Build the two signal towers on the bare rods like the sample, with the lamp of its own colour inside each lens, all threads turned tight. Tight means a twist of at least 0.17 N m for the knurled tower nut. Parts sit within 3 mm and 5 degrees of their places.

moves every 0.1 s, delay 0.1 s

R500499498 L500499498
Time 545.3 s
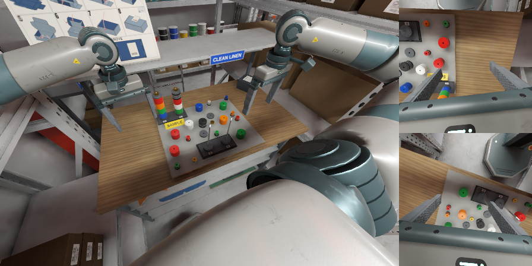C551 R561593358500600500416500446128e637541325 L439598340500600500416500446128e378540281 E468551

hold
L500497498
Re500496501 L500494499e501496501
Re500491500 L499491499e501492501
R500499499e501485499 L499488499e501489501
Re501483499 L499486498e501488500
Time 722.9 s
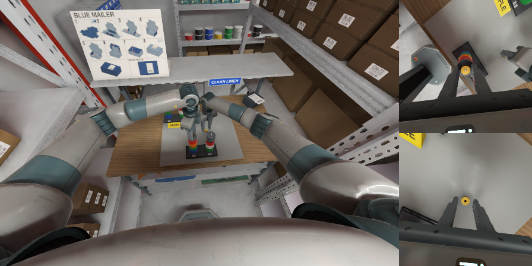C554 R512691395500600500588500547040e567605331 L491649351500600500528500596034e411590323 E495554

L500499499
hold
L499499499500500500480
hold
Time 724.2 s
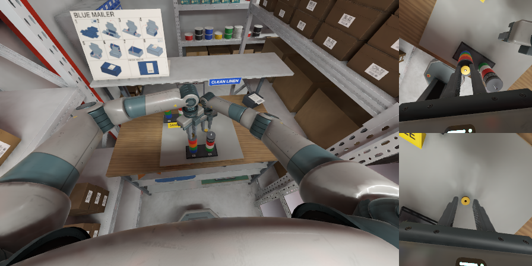C554 R512691395500600500588500547040e567605331 L491649352500600500581500559022e410584325 E495554

L500499499500570500500
L500499499500570500500
L500499499500570500500
L500499499500570500500
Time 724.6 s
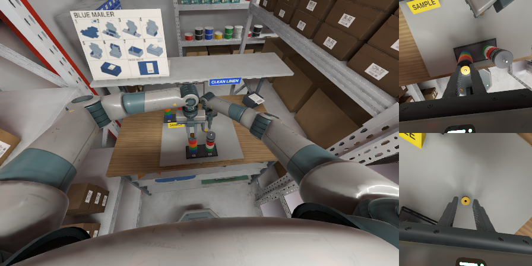C554 R512691395500600500588500547040e567605331 L491649352500600500599500483022e409579327 E495554

L500499499500570500500
L500499499500570500500
L500499499500570500500
L500498499500570500500
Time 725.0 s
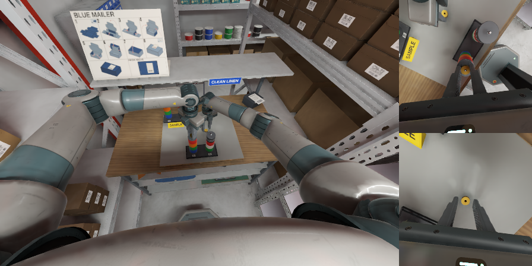C554 R512691395500600500588500547040e567605331 L490649352500600500564500423022e409575328 E495554

L500498499500570500500
L500498498500570500500
L500498498500570500500
L501498498500570500500e502486503
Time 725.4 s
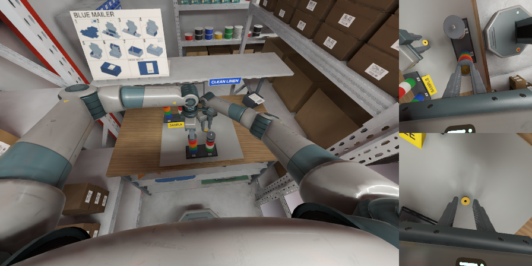C554 R512691395500600500588500547040e567605331 L490650351500600500480500402022e410570329 E495554

L500498498500570500500
L500498498500570500500
L500498498500570500500
L500498498500567500500
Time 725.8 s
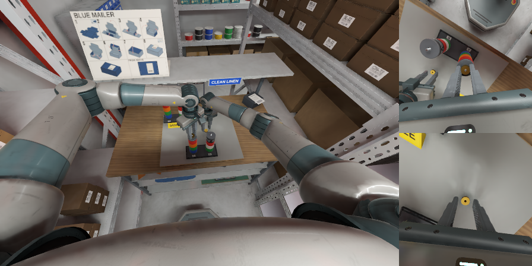C554 R512691394500600500588500547040e567605331 L490650351500600500416500445022e410566329 E495554

L500498498500549500500
L500498499500528500500
hold
hold
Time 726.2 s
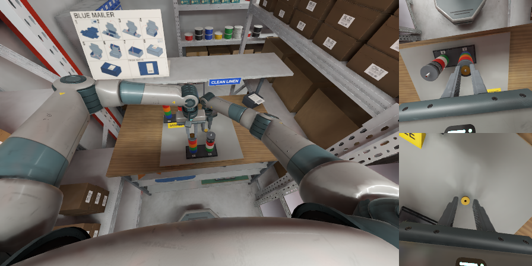C554 R512691394500600500588500547040e567605331 L491650351500600500400500493024e410565330 E495554

hold
hold
R500502498 L500498499500501500516
R500505498
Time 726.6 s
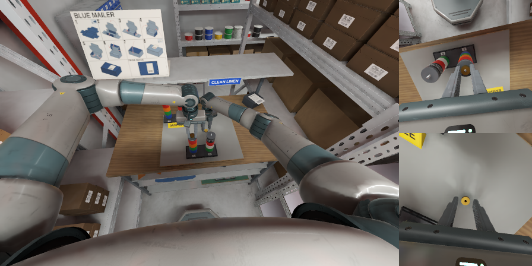C554 R512691395500600500588500547040e567605331 L491650351500600500400500494024e410565330 E495554

R500510498
R500511499 L499499500
R500510499 L498497505
R500507499 L496494512500499500500
